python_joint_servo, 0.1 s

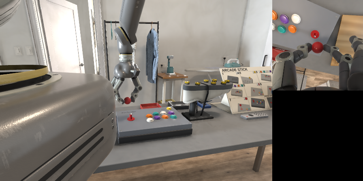R joints 24 45 43 110 -58 50 -107, 562 94 166, 0 1 -100, -76 65 0, 28, tips 0 -27 175, 30 95 176, 0 24 178, -30 97 176. Torso joints 851. Base. Camera 10 -178 377, 89 37 -27, 38 -93 -2
arm.servo_j([0.417, 0.785, 0.752, 1.924, -1.007, 0.875, -1.872])
arm.gripper.move(0.028)
arm.move_thumb(0.000, -0.027, 0.175)
arm.move_index(0.030, 0.095, 0.176)
arm.move_middle(0.000, 0.024, 0.178)
arm.move_ring(-0.030, 0.097, 0.176)
torso.move(0.851)
base.move(0.000, 0.000, 0.000)

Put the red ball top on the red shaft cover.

arm.servo_j([0.430, 0.797, 0.734, 1.924, -1.012, 0.861, -1.885])
arm.gripper.move(0.014)
arm.move_thumb(0.000, -0.013, 0.171)
arm.move_middle(0.000, 0.003, 0.170)
